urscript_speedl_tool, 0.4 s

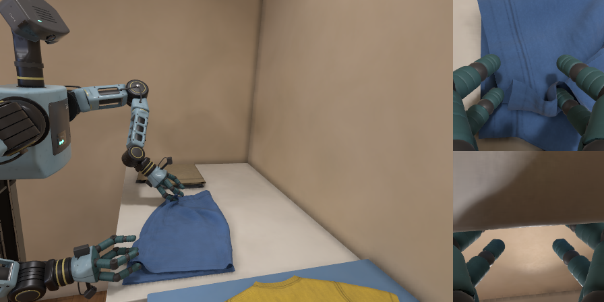R -206 440 597, 92 -14 38, -38 0 93, 49, tips 19 -33 131, 19 33 131, -19 33 131, -19 -33 131. L -159 448 989, 75 65 8, 10 0 -99, 50, tips 19 33 131, 19 -33 131, -19 -33 131, -19 32 131. Base. Camera 492, 2 26 97, 100 -7 0

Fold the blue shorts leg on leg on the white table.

speedl(in_tool([-0.001, -0.002, -0.001, 0.00, 0.00, 0.00]), a=5) # right
rq_move(131) # right
set_thumb([0.000, 0.000, 0.000]) # right
set_index([0.000, 0.000, 0.000]) # right
set_middle([0.000, 0.000, 0.000]) # right
set_ring([0.000, 0.000, 0.000]) # right
speedl(in_tool([-0.001, -0.003, -0.001, 0.00, -0.01, 0.00]), a=5) # left
rq_move(131) # left
set_thumb([0.000, 0.000, 0.000]) # left
set_index([0.000, 0.000, 0.000]) # left
set_middle([0.000, 0.000, 0.000]) # left
set_ring([0.000, 0.000, 0.000]) # left
set_base([0.000, 0.000, 0.000])
